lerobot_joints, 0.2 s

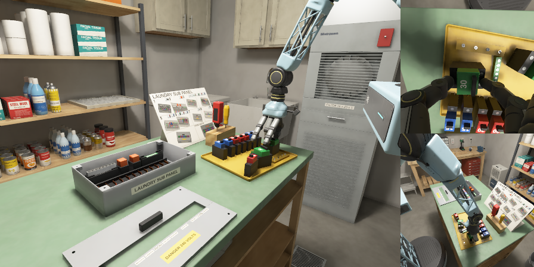R joints 64 51 20 113 -37 23 -92, 462 -420 82, 1 4 -100, 23 97 4, 51, tips 0 -38 176, 30 125 157, 0 36 178, -30 124 157. Torso joints 705. Camera 252 626 424, 47 -82 -31, -86 -50 1
{"j1.pos": 63.6, "j2.pos": 50.8, "j3.pos": 20.1, "j4.pos": 113.4, "j5.pos": -36.9, "j6.pos": 23.2, "j7.pos": -92.5, "grip.pos": 33, "thumb_x.pos": 0.0, "thumb_y.pos": -38.4, "thumb_z.pos": 175.9, "index_x.pos": 30.3, "index_y.pos": 124.5, "index_z.pos": 156.8, "middle_x.pos": 0.0, "middle_y.pos": 35.8, "middle_z.pos": 178.0, "ring_x.pos": -30.3, "ring_y.pos": 124.5, "ring_z.pos": 157.1, "t1.pos": 705.2}

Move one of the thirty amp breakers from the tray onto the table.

{"j1.pos": 63.5, "j2.pos": 50.8, "j3.pos": 20.1, "j4.pos": 113.4, "j5.pos": -36.9, "j6.pos": 23.1, "j7.pos": -92.5, "grip.pos": 25, "thumb_x.pos": 0.0, "thumb_y.pos": -31.4, "thumb_z.pos": 175.9, "index_x.pos": 30.3, "index_y.pos": 124.6, "index_z.pos": 156.7, "middle_x.pos": 0.0, "middle_y.pos": 29.2, "middle_z.pos": 178.0, "ring_x.pos": -30.3, "ring_y.pos": 124.4, "ring_z.pos": 157.1, "t1.pos": 705.3}
